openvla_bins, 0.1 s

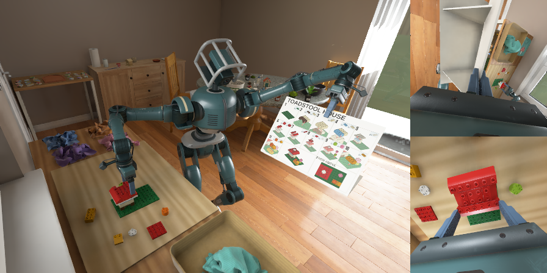R -346 220 1022, -4 87 50, -60 -42 68, 88. L 536 -94 993, -40 91 14, -62 -16 -76, 3. Base. Camera 828, 3 -86 -50

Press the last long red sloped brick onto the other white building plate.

127 132 130 128 128 128 179 128 128 128 128 128 128 0 128 128 128
